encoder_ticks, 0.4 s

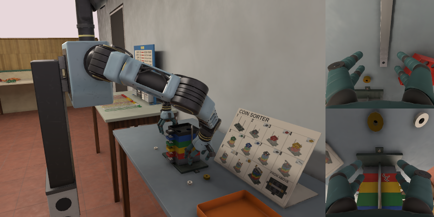R joints 66 44 -102 83 -79 43 30, 475 -142 78, 1 45 -89, -100 3 0, 75, tips 19 -46 131, 19 45 131, -19 46 131, -19 -45 131. L joints 68 37 -101 57 -88 58 18, 544 299 59, 1 -6 -100, 100 -3 1, 73, tips 19 45 131, 19 -44 131, -19 -44 131, -19 44 131. Torso joints 879. Base. Camera -83 -973 567, 41 88 -25, 90 -43 -2
2796,2547,891,2989,1151,2538,2385,75,19,-46,131,19,45,131,-19,46,131,-19,-45,131,2821,2474,896,2693,1042,2709,2253,73,19,45,131,19,-44,131,-19,-44,131,-19,44,131,879,0,0,2048

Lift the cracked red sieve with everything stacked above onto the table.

2797,2548,891,2990,1151,2538,2386,75,19,-46,131,19,46,131,-19,46,131,-19,-45,131,2805,2502,921,2872,1077,2656,2347,75,19,46,131,19,-46,131,-19,-46,131,-19,45,131,879,0,0,2048
